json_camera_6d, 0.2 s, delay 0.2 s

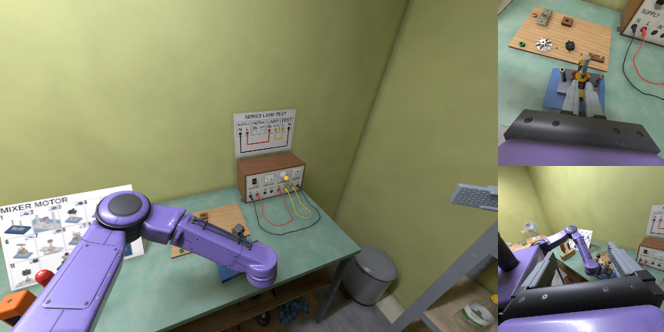R 265 63 185, -91 -14 39, 41 -46 79, 94. L -32 298 625, -30 24 92, 91 -20 35, 13. Base. Camera 1511, 0 -87 -50
{"right": {"position": [0.265, 0.063, 0.185], "rotation": [-0.066, -0.876, -0.478, 0.411, -0.460, 0.787], "gripper": 0.094}, "left": {"position": [-0.032, 0.298, 0.625], "rotation": [-0.271, -0.950, 0.154, 0.914, -0.203, 0.352], "gripper": 0.013}, "base": [0.000, 0.000, 0.000]}

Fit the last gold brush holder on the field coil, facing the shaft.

{"right": {"position": [0.265, 0.063, 0.185], "rotation": [-0.067, -0.876, -0.478, 0.411, -0.460, 0.787], "gripper": 0.094}, "left": {"position": [-0.032, 0.298, 0.625], "rotation": [-0.272, -0.950, 0.155, 0.914, -0.204, 0.352], "gripper": 0.024}, "base": [0.000, 0.000, 0.000]}
